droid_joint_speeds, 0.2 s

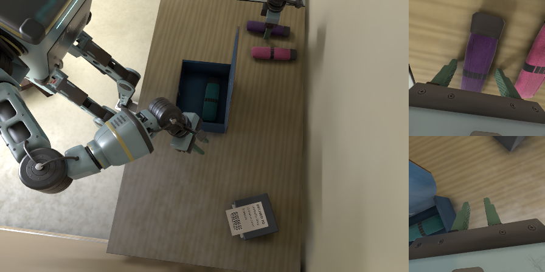R joints 114 36 -94 97 57 -68 64, 632 -163 107, 50 3 -86, 8 -100 1, 30. L joints 104 31 -80 32 80 -81 12, 662 426 19, -1 1 -100, 20 -98 -1, 78. Torso joints 369. Base. Camera 742 -395 986, -13 29 -95, 91 40 0

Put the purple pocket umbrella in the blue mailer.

[0.00, 0.00, 0.00, 0.00, 0.00, 0.00, 0.00, 0.73, -0.02, -0.06, 0.01, -0.12, 0.00, 0.04, -0.06, 0.29, 0.000, 0.000, 0.000, 0.00]
